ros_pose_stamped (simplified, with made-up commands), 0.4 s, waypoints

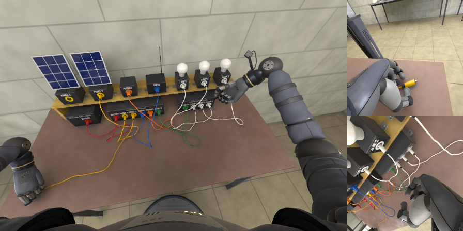R 565 -181 231, -17 95 -26, 28 -20 -94, 7, tips 18 31 106, 18 63 108, 6 44 74, -10 41 66, -21 39 59. L 196 603 9, -28 32 -91, 76 65 -1, 11, tips 17 -28 107, 18 -66 108, 6 -44 74, -10 -41 66, -22 -39 60. Base. Head 0 53. Camera 125 0 655, 61 0 -80, 0 -100 0
right_pose: {position: {x: 0.5650, y: -0.1811, z: 0.2314}, orientation: {x: -0.776, y: -0.165, z: -0.018, w: 0.609}}
right_gripper: {position: 0.0070}
right_thumb: {thumb_x: 0.0180, thumb_y: 0.0315, thumb_z: 0.1061}
right_index: {index_x: 0.0177, index_y: 0.0631, index_z: 0.1077}
right_middle: {middle_x: 0.0064, middle_y: 0.0439, middle_z: 0.0743}
right_ring: {ring_x: -0.0099, ring_y: 0.0406, ring_z: 0.0655}
right_little: {little_x: -0.0214, little_y: 0.0390, little_z: 0.0595}
left_pose: {position: {x: 0.1961, y: 0.6025, z: 0.0087}, orientation: {x: -0.410, y: -0.886, z: -0.088, w: 0.198}}
left_gripper: {position: 0.0115}
left_thumb: {thumb_x: 0.0175, thumb_y: -0.0282, thumb_z: 0.1066}
left_index: {index_x: 0.0177, index_y: -0.0658, index_z: 0.1082}
left_middle: {middle_x: 0.0063, middle_y: -0.0436, middle_z: 0.0739}
left_ring: {ring_x: -0.0097, ring_y: -0.0405, ring_z: 0.0658}
left_little: {little_x: -0.0216, little_y: -0.0394, little_z: 0.0595}
base: {forward: 0.0000, left: 0.0000, turn_left: 0.000}
head: {pan: 0.000, tilt: 0.920}

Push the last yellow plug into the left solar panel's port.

right_pose: {position: {x: 0.5650, y: -0.1813, z: 0.2313}, orientation: {x: -0.775, y: -0.165, z: -0.018, w: 0.609}}
right_gripper: {position: 0.0073}
right_thumb: {thumb_x: 0.0181, thumb_y: 0.0314, thumb_z: 0.1061}
right_index: {index_x: 0.0179, index_y: 0.0629, index_z: 0.1084}
right_middle: {middle_x: 0.0063, middle_y: 0.0441, middle_z: 0.0745}
right_ring: {ring_x: -0.0099, ring_y: 0.0406, ring_z: 0.0657}
right_little: {little_x: -0.0208, little_y: 0.0392, little_z: 0.0592}
left_pose: {position: {x: 0.1936, y: 0.6070, z: -0.0039}, orientation: {x: -0.410, y: -0.886, z: -0.089, w: 0.198}}
left_gripper: {position: 0.0118}
left_index: {index_x: 0.0177, index_y: -0.0658, index_z: 0.1081}
left_middle: {middle_x: 0.0062, middle_y: -0.0437, middle_z: 0.0732}
left_ring: {ring_x: -0.0098, ring_y: -0.0406, ring_z: 0.0652}
left_little: {little_x: -0.0214, little_y: -0.0394, little_z: 0.0596}
